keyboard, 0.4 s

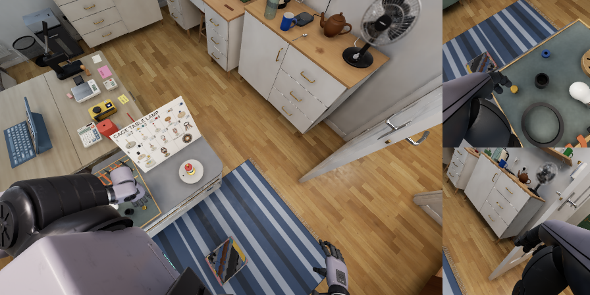R 428 850 -155, 6 97 23, 39 -23 89, 96, tips 15 -12 123, 26 106 124, 5 106 125, -16 106 122, -40 102 103. L -456 869 127, -47 81 35, -39 -54 75, 96, tips 15 34 110, 28 -126 110, 5 -128 111, -18 -128 107, -44 -120 88. Base. Head 44 67. Camera 1008, 0 92 39, 100 0 0

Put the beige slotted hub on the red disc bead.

L> a56 f11 s36 k8 e26 j10
